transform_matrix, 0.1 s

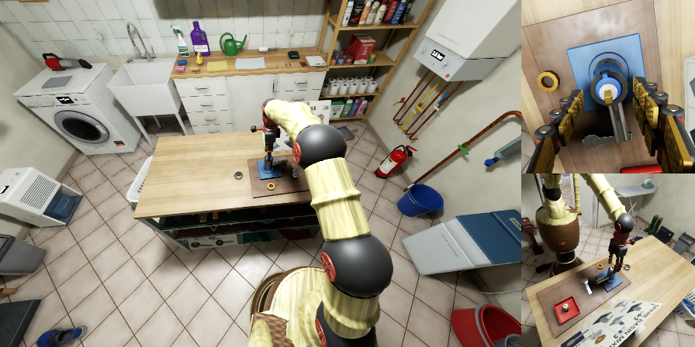R 696 283 1018, 0 0 -100, 99 16 0, 60. Camera 53 209 1736, 57 11 -82, 19 -98 0
matrix: -0.163 0.987 -0.001 0.696 0.987 0.163 0.000 0.283 0.000 -0.001 -1.000 1.018; gripper: 0.060

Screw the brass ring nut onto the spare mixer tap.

matrix: -0.448 0.894 0.002 0.672 0.894 0.448 -0.001 0.276 -0.001 0.001 -1.000 1.050
